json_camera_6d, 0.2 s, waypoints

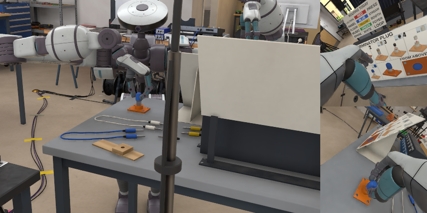R -89 -53 1542, -2 95 33, 94 13 -31, 20, tips 22 36 153, 34 78 154, 9 76 155. L 359 -265 1543, -3 95 31, 0 -31 95, 119, tips 22 14 152, 30 -130 154, 6 -130 154. Base. Camera 515, 3 -95 -32
{"right": {"position": [-0.089, -0.053, 1.542], "rotation": [0.332, -0.300, 0.894, 0.943, 0.129, -0.307], "gripper": 0.020, "thumb": [0.022, 0.036, 0.153], "index": [0.034, 0.078, 0.154], "middle": [0.009, 0.076, 0.155]}, "left": {"position": [0.359, -0.265, 1.543], "rotation": [-0.999, -0.031, -0.015, -0.005, -0.310, 0.951], "gripper": 0.119, "thumb": [0.022, 0.014, 0.152], "index": [0.030, -0.130, 0.154], "middle": [0.006, -0.130, 0.154]}, "base": [0.000, 0.000, 0.000]}

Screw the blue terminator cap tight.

{"right": {"position": [-0.090, -0.052, 1.543], "rotation": [0.340, -0.299, 0.891, 0.940, 0.131, -0.315], "gripper": 0.002, "thumb": [0.024, 0.057, 0.147], "index": [0.033, 0.069, 0.152], "middle": [0.008, 0.067, 0.151]}, "left": {"position": [0.359, -0.265, 1.543], "rotation": [-0.999, -0.031, -0.015, -0.005, -0.310, 0.951], "gripper": 0.119, "thumb": [0.022, 0.014, 0.152], "index": [0.030, -0.130, 0.154], "middle": [0.006, -0.130, 0.154]}, "base": [0.000, 0.000, 0.000]}
